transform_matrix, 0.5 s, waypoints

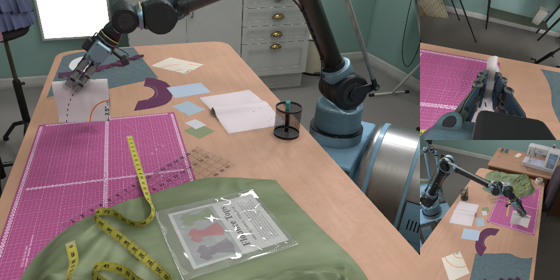R 900 673 167, 50 44 -75, 66 -75 0, 17. Camera -61 1404 614, 47 -73 -50, -84 -54 0
matrix: 0.561 0.662 0.498 0.900 0.495 -0.750 0.439 0.673 0.664 0.000 -0.748 0.167; gripper: 0.017

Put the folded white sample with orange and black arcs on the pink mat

matrix: 0.535 0.707 0.462 0.824 0.528 -0.707 0.470 0.739 0.659 -0.008 -0.752 0.140
